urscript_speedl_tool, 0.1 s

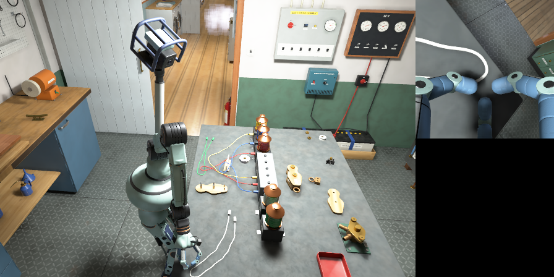R -72 1171 695, 16 77 -62, -94 -6 -33, 21, tips 0 -19 132, 16 9 132, -16 9 133. Base. Camera 1196, 1 57 82, 100 -1 0

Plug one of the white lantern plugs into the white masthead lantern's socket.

speedl(in_tool([0.013, 0.001, -0.015, 0.00, 0.00, 0.00]), a=5)
rq_move(217)
set_thumb([0.000, 0.000, 0.000])
set_index([0.000, 0.000, 0.000])
set_middle([0.000, 0.000, 0.000])
set_base([0.000, 0.000, 0.00])
